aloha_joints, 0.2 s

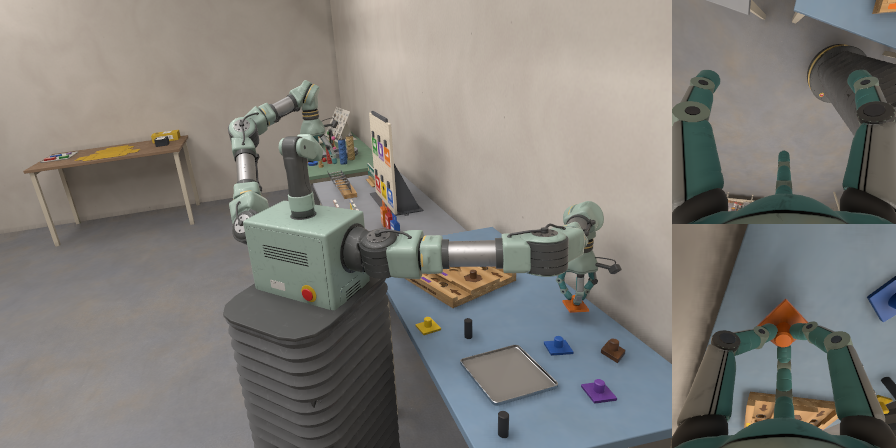R joints 100 76 -105 76 -118 103 10, 436 -594 888, 0 1 -100, -74 68 1, 17, tips 0 -17 146, 14 8 146, -14 8 146. L joints 140 36 -122 69 -103 133 -113, 502 315 1216, 0 0 -100, 0 -100 0, 142, tips 0 82 147, 71 -41 147, -71 -41 147. Torso joints 309. Base. Camera -870 -787 1648, 74 56 -37, 57 -82 -11
[2.451, 0.629, -2.133, 1.199, -1.805, 2.329, -1.976, 1.00, 0.000, 0.082, 0.147, 0.071, -0.041, 0.147, -0.071, -0.041, 0.147, 1.750, 1.329, -1.834, 1.335, -2.065, 1.803, 0.178, 0.12, 0.000, -0.017, 0.146, 0.014, 0.008, 0.146, -0.014, 0.008, 0.146, 0.309, 0.000, 0.000, 0.000]

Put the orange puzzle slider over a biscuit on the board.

[2.450, 0.629, -2.133, 1.198, -1.805, 2.329, -1.977, 1.00, 0.000, 0.082, 0.147, 0.071, -0.041, 0.147, -0.071, -0.041, 0.147, 1.799, 1.339, -1.818, 1.515, -2.101, 1.885, 0.215, 0.01, 0.000, -0.009, 0.143, 0.004, 0.003, 0.141, -0.003, 0.002, 0.141, 0.309, 0.000, 0.000, 0.000]
